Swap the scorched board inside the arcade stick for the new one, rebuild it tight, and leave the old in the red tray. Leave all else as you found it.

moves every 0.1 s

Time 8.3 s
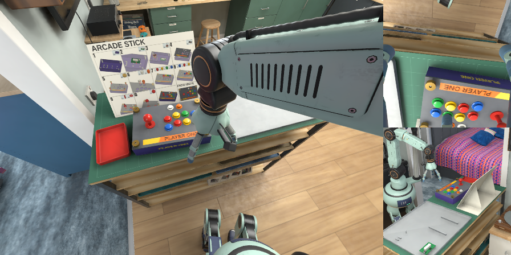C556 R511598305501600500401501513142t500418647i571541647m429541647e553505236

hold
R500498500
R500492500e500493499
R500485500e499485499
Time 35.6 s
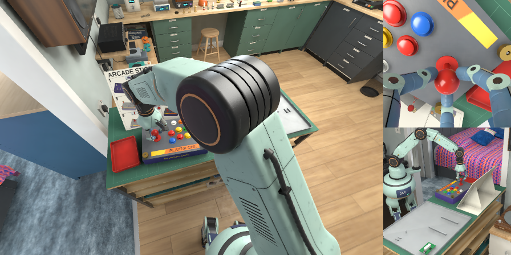C556 R457640337500600500412500452029t500478646i519511646m480512646e509536283

R499500500500441500500
R499500500500441500500t500506498i491495496m508496497
R500499500501440500500t500502499i497498499m503499499
R500499500501447500500t500499500i501501500m499501500
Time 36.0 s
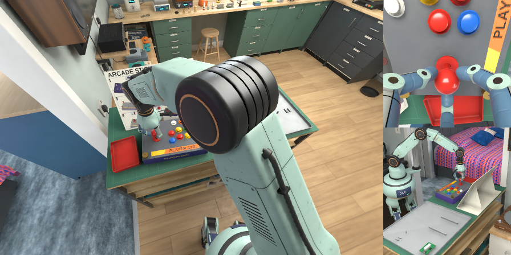C556 R457640337501600500482500402030t500477646i519511647m480512646e509536283

R499500500500490500500t500497500i503501500m497502500
R499500500499534500500t500495500i504502500m496503500
R500500500500556500500t500494500i506504500m495503500
R501500500500560500500i504503500m497502500
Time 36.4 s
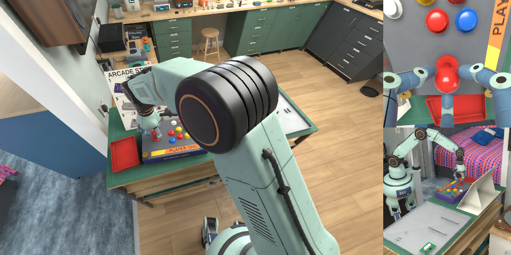C556 R457640337501600500456500410039t500472646i524513647m476514646e509536283

R500500500500560500500m498501500
R500500500500559500500
R500500500500559500500
R500500500499559500500
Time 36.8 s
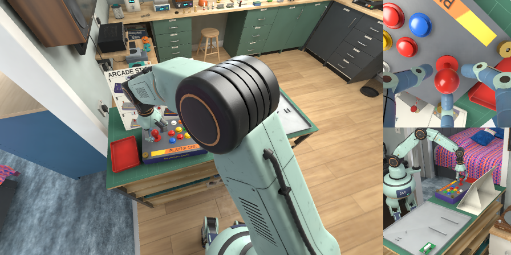C556 R457640337500600500403500478044t500470646i526515647m474515646e509536283

R500500500499560500500
R500500500500560500500
R500500500500560500500
R500500500500559500500
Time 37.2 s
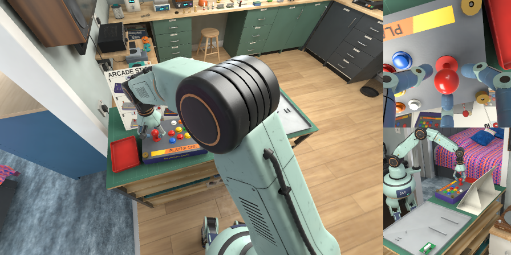C556 R457640337500600500422500563044t500470646i526515647m474515646e509536283

R500500500500559500500
R500500500500560500500
R500500500499560500500
R500500500499559500500
